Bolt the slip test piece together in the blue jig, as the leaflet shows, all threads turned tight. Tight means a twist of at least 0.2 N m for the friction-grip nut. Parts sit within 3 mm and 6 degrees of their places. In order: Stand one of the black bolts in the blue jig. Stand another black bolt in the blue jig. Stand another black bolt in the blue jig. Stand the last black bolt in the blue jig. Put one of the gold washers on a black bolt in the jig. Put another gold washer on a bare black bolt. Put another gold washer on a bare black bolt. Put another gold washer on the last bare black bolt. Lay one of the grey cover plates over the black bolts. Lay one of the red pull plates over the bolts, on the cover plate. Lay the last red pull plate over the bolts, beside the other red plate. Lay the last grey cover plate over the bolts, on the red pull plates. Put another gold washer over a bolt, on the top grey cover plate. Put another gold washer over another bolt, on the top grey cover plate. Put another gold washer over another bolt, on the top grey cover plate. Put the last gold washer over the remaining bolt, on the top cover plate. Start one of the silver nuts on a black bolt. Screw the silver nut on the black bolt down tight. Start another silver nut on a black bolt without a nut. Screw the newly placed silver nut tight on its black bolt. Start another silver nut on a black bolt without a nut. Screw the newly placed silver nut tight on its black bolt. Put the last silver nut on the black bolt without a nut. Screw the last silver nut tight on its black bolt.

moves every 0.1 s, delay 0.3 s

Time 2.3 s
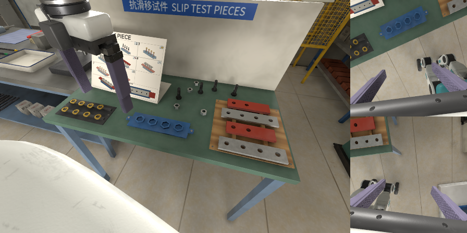C546 R619557257500600500586500448128e621502183 L461557316500600500586500449128e391503293 E531546

hold
B500500503
B500500509
B500500518
B500500528
R499500501 L499500500 B500500538
B500500546
B500500553
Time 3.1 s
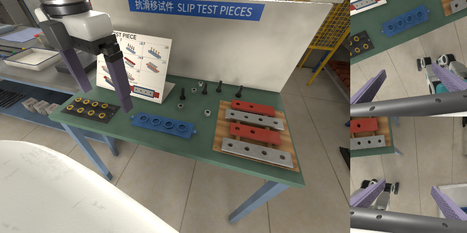C546 R619557257500600500586500448128e621502182 L461557316500600500586500449128e391503294 E531546

B500500560
R500500501 B500500566
L499500500 B500500571
B500500575
B500500578
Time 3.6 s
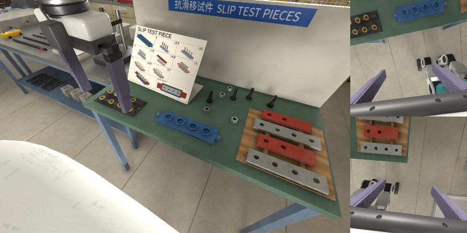C546 R619557257500600500586500448128e620502180 L461557316500600500586500449128e392503295 E531546

B500500580
B500500581
B500500581
B500500579
B500500576
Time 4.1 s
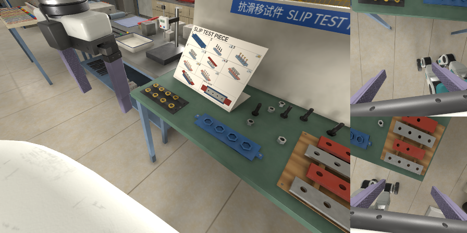C546 R619557257500600500586500449128e620502180 L461557316500600500586500449128e393503296 E531546

B500500573
B500500568
B500500562
B500500556
B500500549
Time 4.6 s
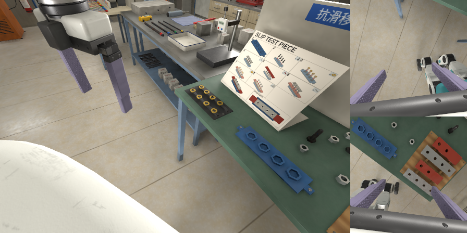C546 R619557257500600500586500448128e620502180 L461557316500600500586500449128e392504295 E531546

B500500540
R500500499 L501500500 B500500531
B500500523
R501500499 B500500514
R501500499 L501500500 B501500505
